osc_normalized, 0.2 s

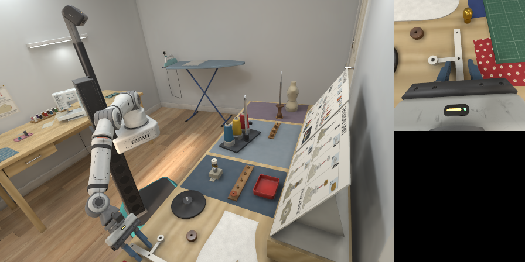R -256 -770 819, 29 -64 -71, -91 -41 0, 42. Base. Camera -280 -1284 1493, 46 75 -48, 80 -58 -15

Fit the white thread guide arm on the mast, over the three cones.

[-0.002, 0.000, -0.004, 0.000, 0.000, 0.000, 0.24, 0.000, 0.000, 0.000]
